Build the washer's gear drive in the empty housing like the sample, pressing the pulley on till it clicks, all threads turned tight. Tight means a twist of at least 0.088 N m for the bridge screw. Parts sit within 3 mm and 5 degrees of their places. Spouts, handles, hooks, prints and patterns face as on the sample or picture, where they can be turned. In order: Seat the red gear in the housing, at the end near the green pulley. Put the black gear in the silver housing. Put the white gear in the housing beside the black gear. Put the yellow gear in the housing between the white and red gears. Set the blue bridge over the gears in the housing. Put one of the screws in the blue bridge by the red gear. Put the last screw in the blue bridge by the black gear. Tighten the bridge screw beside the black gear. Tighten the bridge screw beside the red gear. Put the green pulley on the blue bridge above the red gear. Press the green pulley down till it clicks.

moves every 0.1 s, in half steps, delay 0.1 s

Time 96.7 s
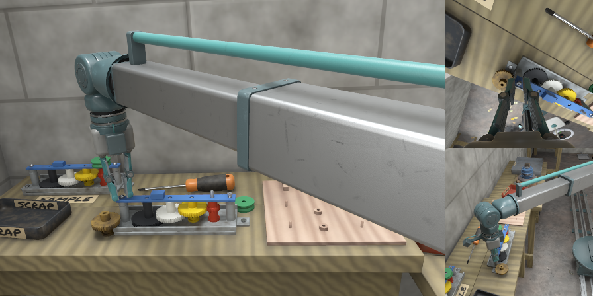C520 R444579412500600500588500547015e461523393

hold
hold
R500502500
hold
hold
R500502500
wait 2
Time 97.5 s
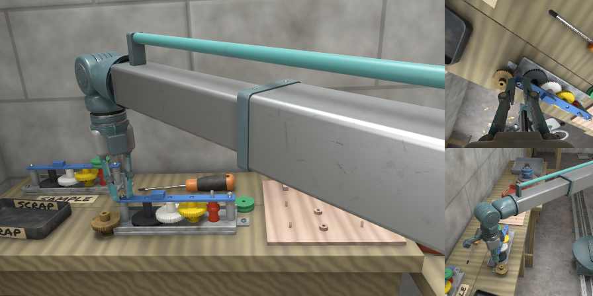C520 R444579412500600500587500549015e461524393

R500500500500502500485
R501500498500514500500
R501500498500554500500
R501500498500598500500
R501500498500632500500
R501500498500646500500
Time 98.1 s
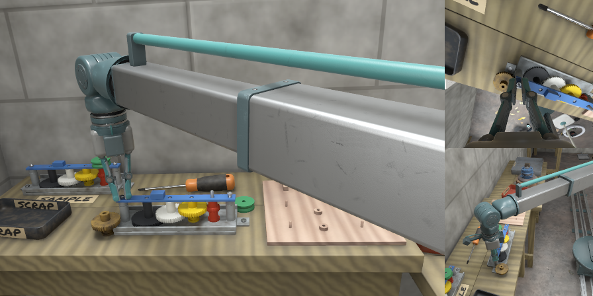C520 R444579412500600500596500526009e461524393

R501500498500652500500
R501500498500654500500
R501500498500654500500
R501500498500654500500
R501500498500654500500
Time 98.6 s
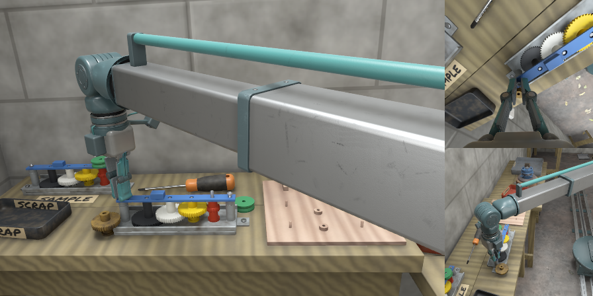C520 R444579412500600500570500428009e461524393

R501500498500654500500
R500500500500654500500
R500500500499652502500
R500500500499652502500
R500500500500654500500
